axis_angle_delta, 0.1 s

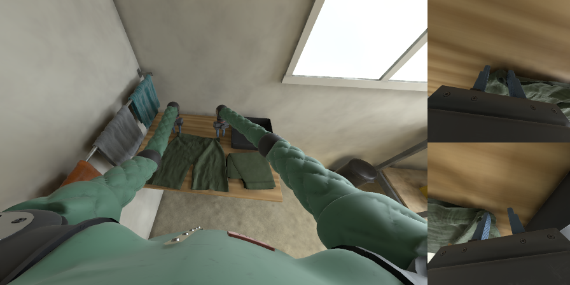R 892 31 817, -26 0 -97, 41 -91 -11, 38. L 893 385 817, -26 0 -97, 0 -100 0, 38. Base. Head 6 52. Camera 144 11 1685, 61 6 -79, 10 -100 0

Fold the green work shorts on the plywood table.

right position: 1.5 -0.7 0.8; rotation: -0.15 -0.99 0.01 2.5
left position: 1.4 0.8 0.7; rotation: -0.01 -1.00 0.00 2.4
base: 0.0 0.0 0.0
